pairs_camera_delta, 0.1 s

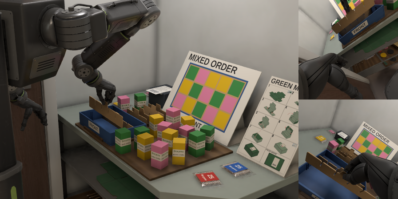R -169 9 1637, -4 87 49, 83 -24 51, 0, tips 12 33 104, 19 44 105, 5 44 105, -8 36 47, -18 35 42. L -436 100 1614, -5 96 26, -68 16 -72, 81, tips 13 10 103, 18 -89 104, 3 -90 105, -11 -90 102, -24 -88 86. Base. Camera 678, 0 -94 -33

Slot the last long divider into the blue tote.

R: position x=+1 y=+1 z=+1 rotation rx=-0.3 ry=+1.7 rz=-0.4 thumb thumb_x=+2 thumb_y=+10 thumb_z=-3 index index_x=-1 index_y=-5 index_z=-2 middle middle_x=+0 middle_y=-4 middle_z=-2 ring ring_x=+0 ring_y=+0 ring_z=+0 little little_x=+0 little_y=+0 little_z=+0 | L: position x=+0 y=+0 z=+0 | base forward=+0 left=+0 turn_left=+0.0
